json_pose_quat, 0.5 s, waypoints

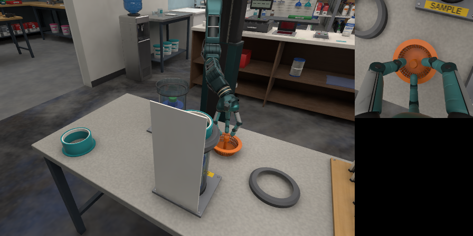R 529 372 90, 28 23 -93, -10 -96 -27, 40, tips 0 -28 153, 24 14 153, -25 14 152. Base. Camera 1237 642 620, -67 -51 -54, -61 79 1
{"arm": {"position": [0.529, 0.372, 0.090], "rotation": [0.129, -0.980, 0.071, -0.136], "gripper": 0.040, "thumb": [0.000, -0.028, 0.153], "index": [0.024, 0.014, 0.153], "middle": [-0.025, 0.014, 0.152]}, "base": [0.000, 0.000, 0.000]}

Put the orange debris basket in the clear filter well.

{"arm": {"position": [0.532, 0.376, 0.063], "rotation": [0.129, -0.980, 0.071, -0.135], "gripper": 0.022, "thumb": [0.000, -0.018, 0.153], "index": [0.015, 0.009, 0.153], "middle": [-0.018, 0.010, 0.152]}}
